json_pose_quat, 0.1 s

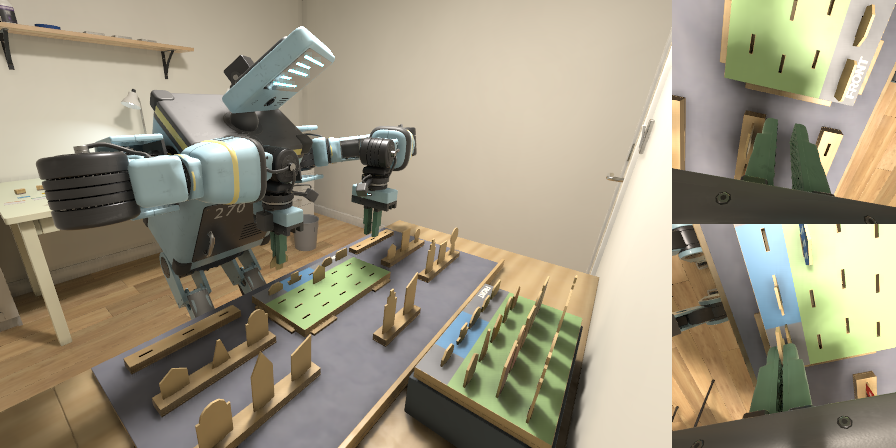R 367 -90 109, 0 -1 -100, 100 1 0, 2. L 431 173 115, 0 0 -100, -100 -1 0, 14. Base. Camera 885 -500 444, -61 71 -36, 75 66 3
{"right": {"position": [0.367, -0.090, 0.109], "rotation": [0.003, 0.704, 0.710, -0.001], "gripper": 0.002}, "left": {"position": [0.431, 0.173, 0.115], "rotation": [0.001, 0.710, -0.704, 0.001], "gripper": 0.014}, "base": [0.000, 0.000, 0.000]}

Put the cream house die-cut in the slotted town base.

{"right": {"position": [0.369, -0.038, 0.106], "rotation": [0.001, 0.704, 0.710, 0.001], "gripper": 0.000}, "left": {"position": [0.448, 0.206, 0.109], "rotation": [0.000, 0.710, -0.704, 0.000]}}
